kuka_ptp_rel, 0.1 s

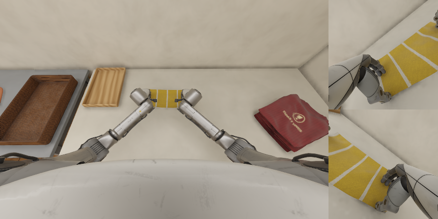R joints 16 19 -40 95 -4 -69 50, 600 -140 21, 1 0 -100, 100 -2 1, 57, tips 13 14 134, 25 88 135, 7 88 135, -11 88 131. L joints 16 15 -40 94 -4 -68 47, 602 118 20, 0 0 -100, -100 3 0, 57, tips 13 -14 134, 25 -87 135, 7 -87 135, -11 -88 132. Torso joints 859. Base. Head 0 60. Camera 121 0 740, 49 0 -87, 0 -100 0

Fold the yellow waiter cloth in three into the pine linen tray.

R: PTP_REL {A1 -0.06, A2 -0.06, A3 -0.04, A4 -0.31, A5 -0.11, A6 0.32, A7 0.06}
R: GRIP(57.8)
L: PTP_REL {A1 -0.04, A2 -0.03, A3 -0.02, A4 -0.21, A5 -0.06, A6 0.21, A7 0.03}
L: GRIP(57.0)
